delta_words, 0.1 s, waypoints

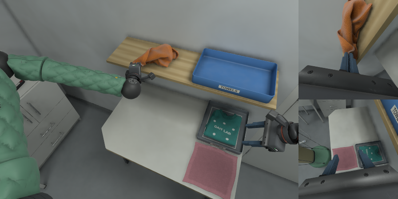R 332 650 310, -50 78 37, 41 -16 90, 61. L -97 622 697, 10 25 96, -3 97 -25, 3. Base. Camera 1072, -5 79 61, 100 7 0

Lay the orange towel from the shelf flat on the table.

R left 12 down 1 away 4 tipleft 1 L left 2 up 35 near 4 tipnear 2 tipleft 1 close 3 B500499500
